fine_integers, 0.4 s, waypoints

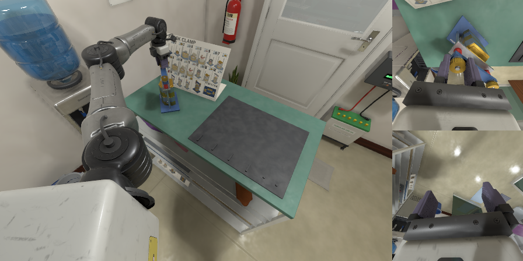R 479 -336 299, 0 0 -100, 0 -100 0, 94. L 87 881 222, 0 0 -100, 56 -83 0, 31. Base. Head 83 53. Camera 169 74 674, 7 60 -80, 99 -12 0
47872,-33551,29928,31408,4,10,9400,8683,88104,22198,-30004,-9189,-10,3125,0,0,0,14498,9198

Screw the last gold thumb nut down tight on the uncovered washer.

47877,-33551,29933,31408,4,12,9400,8689,88097,22203,-31050,-4554,-19,0,1,-3,-1,14482,9198
